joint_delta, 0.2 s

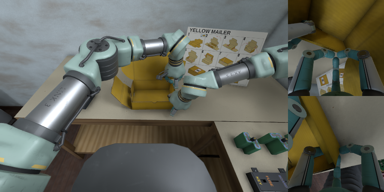R joints 107 35 -127 125 -135 67 47, 473 -154 19, 33 7 -94, -78 -53 -32, 8, tips 0 -7 130, 15 8 130, -7 8 126. L joints 96 -11 -99 56 -109 86 103, 576 -161 88, 16 -16 -97, 49 87 -7, 8, tips 0 12 133, 10 -6 133, -10 -6 133. Torso joints 284. Base. Head 0 48. Camera 104 -2 517, 67 0 -75, 0 -100 0

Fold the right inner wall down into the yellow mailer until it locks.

R495500499499497497501492t500513490i482490486m509491492 L489497496492496491500492t500495500i495503500m505503500 B500500500 E499500
